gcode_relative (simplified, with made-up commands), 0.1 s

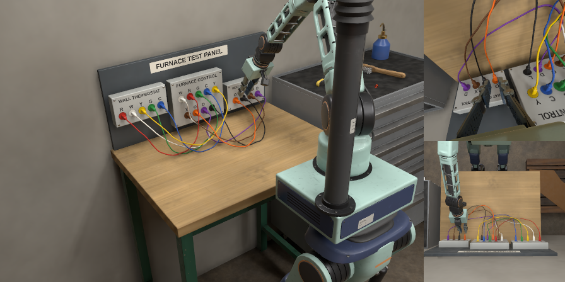R 686 -145 137, 58 1 -82, -1 100 0, 21. Base. Camera -622 742 785, 77 -42 -48, -51 -86 -6

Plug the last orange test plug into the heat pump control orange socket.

G91 G1 X-16.0 Y-0.6 Z14.3 A-0.2 B0.2 C-0.1 S50.0
